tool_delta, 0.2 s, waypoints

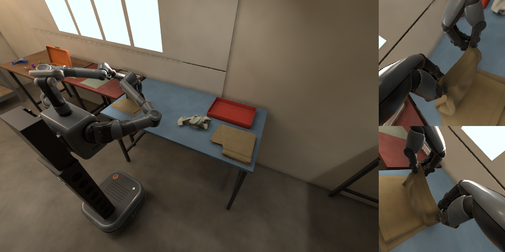R -419 772 1185, 0 100 7, -4 -7 100, 0, tips 17 37 124, 24 55 126, 6 52 126, -13 48 121. L -529 771 1251, 6 100 4, -86 7 -51, 0, tips 17 -41 122, 24 -56 124, 6 -53 125, -13 -48 121. Base. Camera 965, 1 70 71, 100 -1 0

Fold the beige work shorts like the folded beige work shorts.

R508485511496499501500t504529486i498480490m500487493r500500500 L509515511505500498501t503474488i499515494m500511494r500500500 B500500500
